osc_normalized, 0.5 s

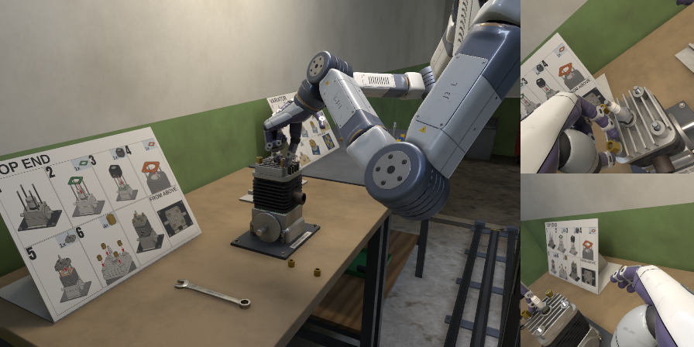R 490 -161 252, -8 82 -57, 100 9 0, 96, tips 15 -20 119, 21 114 120, 4 115 121, -13 115 118, -28 112 97. L 479 57 214, 0 0 -100, -99 16 0, 3, tips 6 -35 125, 24 -60 126, 7 -45 71, -10 -41 62, -22 -41 56. Base. Camera 269 975 469, 26 -92 -29, -96 -28 0

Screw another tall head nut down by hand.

[0.000, 0.000, 0.000, 0.000, 0.000, 0.000, -1.00, 0.000, 0.000, 0.000, 0.000, 0.000, 0.000, 0.000, 0.000, 0.000, 0.000, 0.000, 0.000, 0.000, 0.000, 0.000, 0.000, 0.000, 0.000, 0.000, 0.000, 0.000, 1.00, 0.036, -0.094, -0.019, -0.008, 0.091, -0.019, 0.000, 0.000, 0.000, 0.000, 0.000, 0.000, 0.000, 0.000, 0.000, 0.000, 0.000, 0.000]
